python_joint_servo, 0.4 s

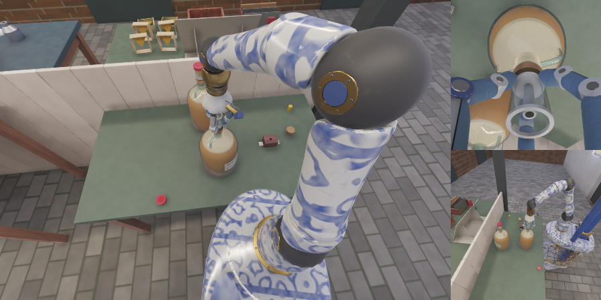R joints -8 15 29 107 -8 60 -69, 403 226 1007, 0 1 -100, -34 94 1, 29, tips 0 -19 144, 21 12 144, -21 13 144. Torso joints 512. Base. Camera 3 156 1519, 50 6 -87, 11 -99 0
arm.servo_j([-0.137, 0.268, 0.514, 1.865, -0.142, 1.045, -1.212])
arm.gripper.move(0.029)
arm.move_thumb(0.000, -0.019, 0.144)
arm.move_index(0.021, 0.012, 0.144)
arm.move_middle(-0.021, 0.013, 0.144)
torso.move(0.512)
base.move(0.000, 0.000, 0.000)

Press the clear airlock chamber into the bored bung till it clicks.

arm.servo_j([-0.135, 0.261, 0.515, 1.854, -0.135, 1.072, -1.217])
arm.gripper.move(0.014)
arm.move_thumb(0.000, 0.003, 0.133)
arm.move_index(-0.008, -0.005, 0.128)
arm.move_middle(0.008, -0.004, 0.127)
torso.move(0.511)
